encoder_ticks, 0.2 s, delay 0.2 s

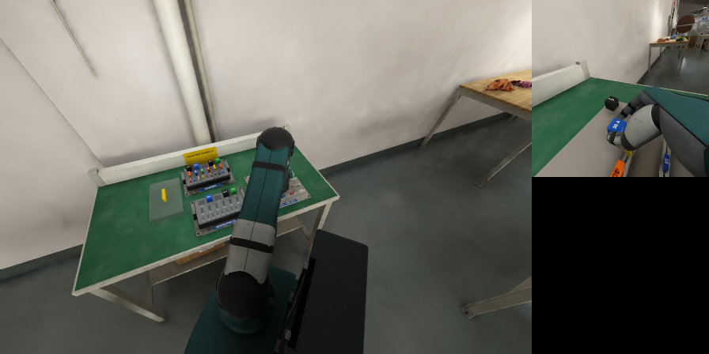R joints 81 57 104 -37 60, 193 -636 843, 59 -41 -70, -58 -82 0, 12, tips 15 29 124, 15 68 125, 6 44 66. Torso joints 665. Base. Head -68 46. Camera -30 98 1618, 26 -64 -72, -93 -38 0
2974,2700,3228,1624,2729,12,15,29,124,15,68,125,6,44,66,665,0,0,2048,1276,2572

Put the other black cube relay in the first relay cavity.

2959,2713,3187,1651,2730,0,16,38,122,16,58,123,6,44,63,666,0,0,2048,1277,2572
